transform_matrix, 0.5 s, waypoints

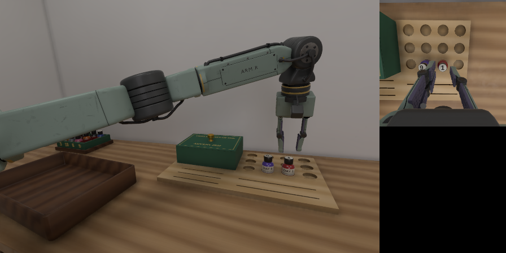R 758 -499 107, 21 0 -98, -2 -100 0, 33. Base. Camera 184 -436 293, 90 38 -23, 38 -92 -6
matrix: 0.978 -0.017 0.208 0.758 -0.017 -1.000 -0.001 -0.499 0.208 -0.002 -0.978 0.107; gripper: 0.033
base: 0.000 0.000 0.000

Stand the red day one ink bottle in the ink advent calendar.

matrix: 0.977 -0.018 0.210 0.759 -0.018 -1.000 -0.003 -0.499 0.211 -0.001 -0.978 0.067
